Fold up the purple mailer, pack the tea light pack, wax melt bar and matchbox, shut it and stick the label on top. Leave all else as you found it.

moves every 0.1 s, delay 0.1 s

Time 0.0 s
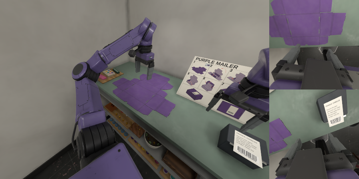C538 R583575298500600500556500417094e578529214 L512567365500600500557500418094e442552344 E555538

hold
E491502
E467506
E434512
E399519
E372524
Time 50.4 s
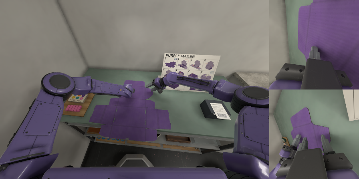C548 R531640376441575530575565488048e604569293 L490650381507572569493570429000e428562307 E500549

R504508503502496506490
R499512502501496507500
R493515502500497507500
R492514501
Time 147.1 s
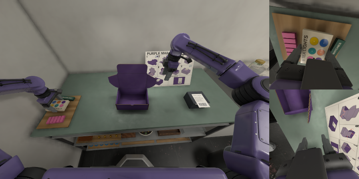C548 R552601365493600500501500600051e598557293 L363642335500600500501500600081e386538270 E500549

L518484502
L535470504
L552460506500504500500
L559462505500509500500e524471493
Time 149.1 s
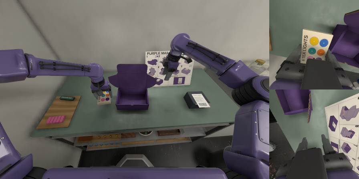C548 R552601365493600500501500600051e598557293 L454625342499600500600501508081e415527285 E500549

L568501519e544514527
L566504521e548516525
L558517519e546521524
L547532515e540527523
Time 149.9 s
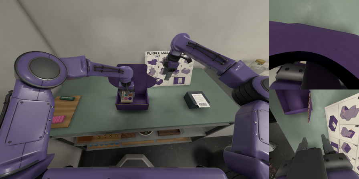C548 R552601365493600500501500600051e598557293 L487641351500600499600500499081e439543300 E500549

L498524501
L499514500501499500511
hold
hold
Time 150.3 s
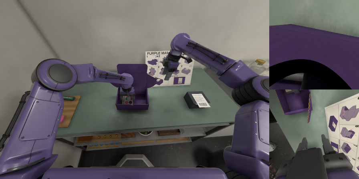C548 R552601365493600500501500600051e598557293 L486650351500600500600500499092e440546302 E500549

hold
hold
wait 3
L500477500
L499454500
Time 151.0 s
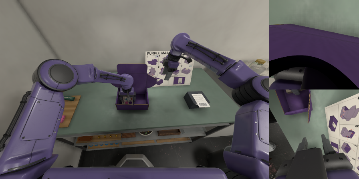C548 R552601365493600500501500600051e598557293 L486649351500600500600500500092e440545301 E500549

L497435500e486466483
L491433496e481467481
L473447491
L455465485
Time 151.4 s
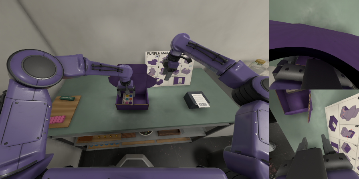C548 R552601365493600500501500600051e598557294 L485631351500600501600500500092e436537297 E500549

L439482481
L433491478e449484474
L431496477499495500500e450488472
L432499476499489500496e453490470
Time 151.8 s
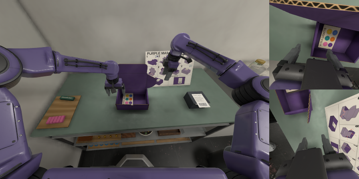C548 R552601365493600500501500600051e598557293 L463624344500600501600500500092e418527286 E500549

L432502476499480501500e460490468
L432503476499472501500e466490467
L432505476499466501500e470491466
L432505476499464500495
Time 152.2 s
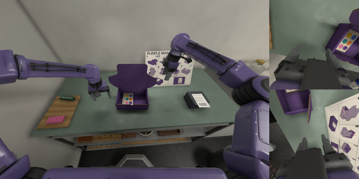C548 R552601365493600500501500600051e598557293 L443624338500600501597500523088e407525278 E500549

L432505476499463500500
L432505476500463500497
L432505476500463501500e483494469
L432505476500463501497e485496471
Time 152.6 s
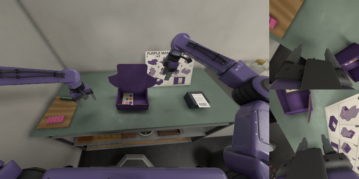C548 R552601365493600500501500600051e598557293 L421626330501600501580499561080e399522267 E500549

L432505476499463501500e487497473
L431505476499463500500e490498476
L432505476499463500500e497495482
L432505476499463500495e507491492
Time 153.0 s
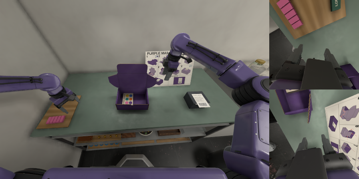C548 R552601365493600500501500600051e598557293 L398627323501600500548499588077e394521257 E500549

L432506476499463501500e515489502
L433508477500464501500e517492512
L444521481500469501500e511501523
L457534486500477501500e501511527
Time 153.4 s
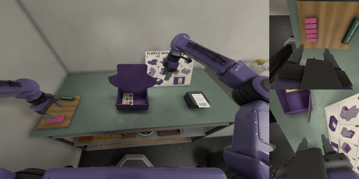C548 R552601365493600500501500600051e598557294 L374631314501600500503500600072e397519258 E500549

L474538491500486501500e494516524
L487531496e492515517
L497518499e495509509
hold
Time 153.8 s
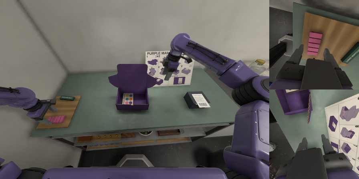C548 R552601365493600500501500600051e598557293 L367642312500600500490500600072e395523264 E500549

L501502499
hold
hold
hold
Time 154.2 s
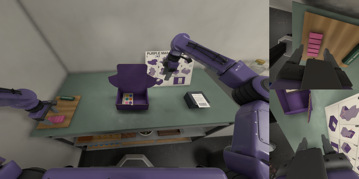C548 R552601365493600500501500600051e598557293 L367642312500600500491500600072e395524265 E500549

R500500500
hold
L501502500
L500506501500499500500
L500510501
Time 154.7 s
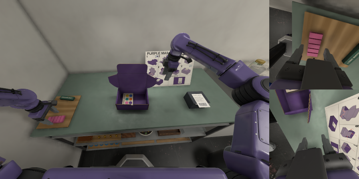C548 R552601365493600500501500600051e598557293 L367642312500600500491500600072e395524265 E500549

L499512501
L500512500
L500512500
L500511500
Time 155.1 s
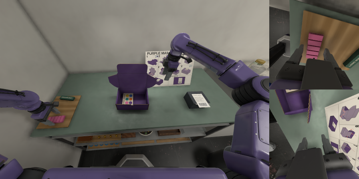C548 R552601365493600500501500600051e598557293 L367646313500600500490500599072e394526267 E500549

L500508500
L500505500
hold
hold
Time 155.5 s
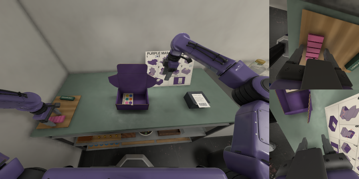C548 R552601365493600500501500600051e598557293 L367649313500600500490500599072e393527268 E500549

hold
L500500500500500500471
hold
hold
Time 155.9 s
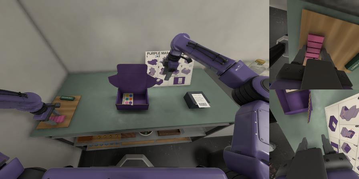C548 R552601365493600500501500600051e598557293 L367649313500600500490500599047e393528268 E500549

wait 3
L500497500
L500485500
L500473499
L501474499
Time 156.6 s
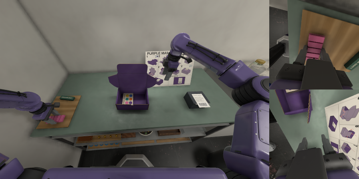C548 R552601365493600500501500600051e598557293 L367647313500600500490500599047e394527268 E500549

hold
hold
L499499501
L499500501
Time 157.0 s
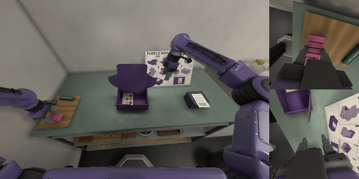C548 R552601365493600500501500600051e598557294 L367642312500600500490500599047e395523265 E500549

hold
L509492502
L524478507e516485496
L540467512500502500500e527477493
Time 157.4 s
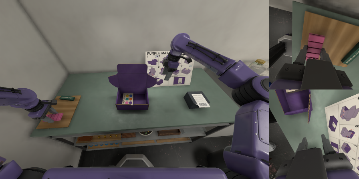C548 R552601365493600500501500600051e598557293 L368641313500600500490500599047e396523265 E500549

L550462515499505500500e531476492
L554468517499512500500
L556478518499521500500
L556488518500529500500
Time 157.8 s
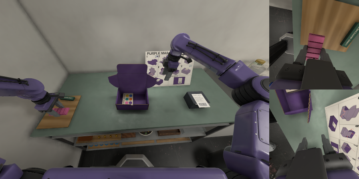C548 R552601365493600500501500600051e598557294 L384629318499600500498500600047e405516263 E500549

L555495519500534499500
L554497519500535499500e505500505
L554498519500536499500
L554497519500535500500
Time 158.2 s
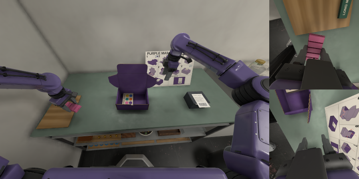C548 R552601365493600500501500600051e598557293 L405627325499600500540500592047e411514264 E500549

L554497519500535500500
L554497519500535500500
L554498518500536499500
L554498518500536499500e504508517
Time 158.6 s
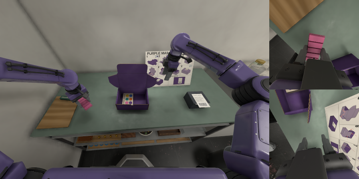C548 R552601365493600500501500600051e598557293 L421626330499600500570501572047e414514268 E500549

L553498518500535499500
L553497518500535499500
L553497519500535499500
L556497519500534499500
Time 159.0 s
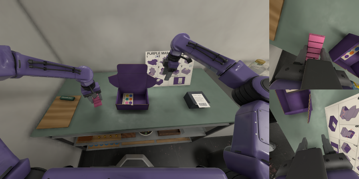C548 R552601365493600500501500600051e598557293 L439626336500600500593501538047e416517274 E500549

L558498519500532500500
L561499517501525500500e524513524
L564500516501516499500
L565500514
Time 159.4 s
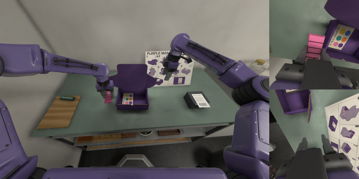C548 R552601365493600500501500600051e598557293 L461625343499600500600501501047e425522284 E500549

L566500513500503499500
L566501513
L567501513
L567501513
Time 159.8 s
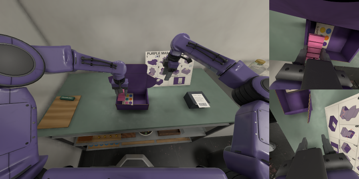C548 R552601365493600500501500600051e598557293 L483625347500600499600500498047e440527290 E500549

L566501513e544524513
L560510511e541529513
L550525510e536534514
L535542507e529536514
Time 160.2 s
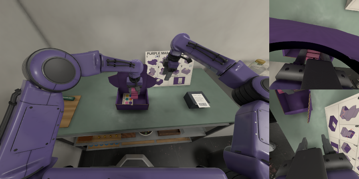C548 R552601365493600500501500600051e598557293 L504628351499600499600501498047e454536294 E500549

L519556504e521536514
L507556502e511533513
L500546501e502527511
L498530501e498520509
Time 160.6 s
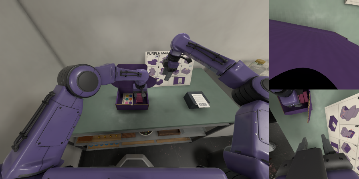C548 R552601365493600500501500600051e598557293 L509644352500600499600500498047e459546298 E500549

L498518500501499500500e497511505
L499510500501499500511
hold
hold
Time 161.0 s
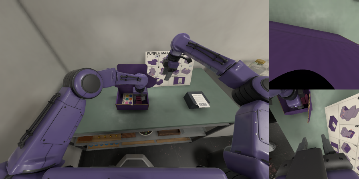C548 R552601365493600500501500600051e598557293 L509651352500600500600500499058e459551300 E500549

hold
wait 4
L500478500
L499455500
L497436500
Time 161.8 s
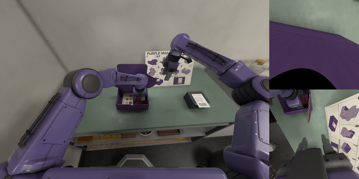C548 R552601365493600500501500600051e598557293 L509648352500600500600500499058e458548299 E500549

L491435497
L475448494e473465487
L456465491
L441482489
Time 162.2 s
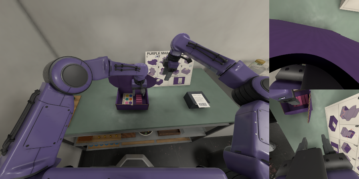C548 R552601365493600500501500600051e598557294 L504628351500600501600500499058e450535295 E500549

L433491487
L431496486
L431497486e450483484
L432498486e450487483
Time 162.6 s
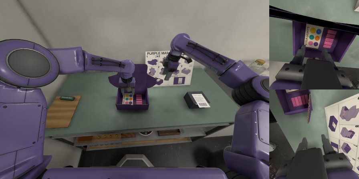C548 R552601365493600500501500600051e598557293 L486624348501600501600499499058e439528291 E500549

L431499487499499501500
L430500489499495501500
L430501493499490501500
L430502499499482500500e466497484
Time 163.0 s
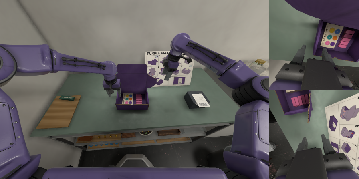C548 R552601365493600500501500600051e598557293 L463624344500600501600500501058e423524285 E500549

L431503504499475500497e470501487
L430505508500470500500e475503490
L431506509500468501500e479504492
L431505510500468501500
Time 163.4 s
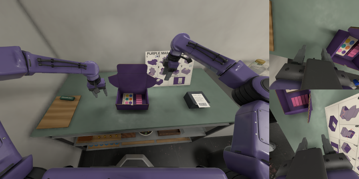C548 R552601365493600500501500600051e598557293 L437625345501600500596499530055e410524279 E500549

L431504510500468501500
L431504509500468501500
L431505509500468501500
L432505509500468500500e484513502
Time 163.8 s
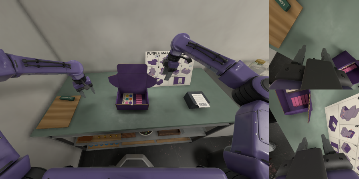C548 R552601365493600500501500600051e598557293 L414626348500600500578500562055e405526278 E500549

L431505510500469500497e483516504
L432505510500469500500e483518505
L431505510500468501500e486520508
L432505510500468501500e487523510
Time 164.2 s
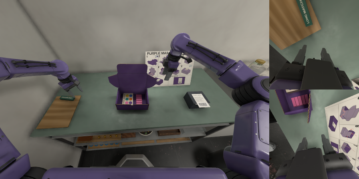C548 R552601365493600500501500600051e598557293 L394628352501600500554500584052e400530279 E500549

L434508509500469501500e488527512
L445521508500475501500e489532515
L458536506500481501500
L476539504501489501500
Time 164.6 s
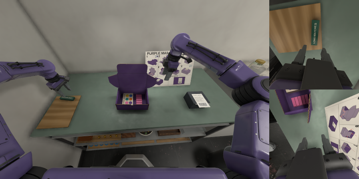C548 R552601365493600500501500600051e598557293 L371632355500600499519501598052e395542285 E500549

L489531502
L498517501
hold
L501502500500500500500
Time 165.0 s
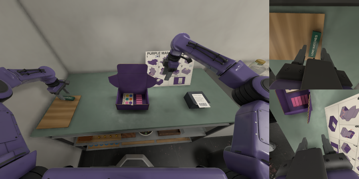C548 R552601365493600500501500600051e598557293 L366642356500600500512500599052e395547287 E500549

hold
hold
hold
hold
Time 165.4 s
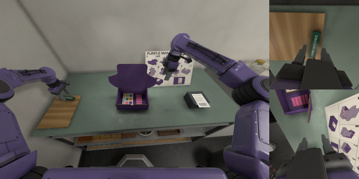C548 R552601365493600500501500600051e598557293 L366642356500600500511500599052e395548287 E500549

L501499499
hold
hold
L500500500
